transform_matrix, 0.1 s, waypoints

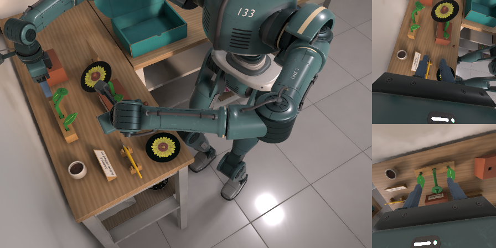R 579 -348 1007, 6 -3 -100, -26 -97 1, 64. L 514 -45 1067, -18 -63 -76, -96 27 0, 30. Base. Camera 747 438 1755, -41 -39 -82, -69 72 0
right matrix: 0.964 -0.260 0.061 0.579 -0.259 -0.966 -0.027 -0.348 0.066 0.010 -0.998 1.007; gripper: 0.064
left matrix: -0.205 -0.963 -0.178 0.514 -0.729 0.271 -0.628 -0.045 0.653 0.001 -0.757 1.067; gripper: 0.030
base: 0.000 0.000 0.000

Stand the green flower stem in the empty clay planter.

right matrix: 0.963 -0.262 0.061 0.583 -0.261 -0.965 -0.026 -0.347 0.066 0.009 -0.998 0.993; gripper: 0.032
left matrix: -0.208 -0.962 -0.177 0.514 -0.731 0.273 -0.626 -0.045 0.650 0.000 -0.760 1.066
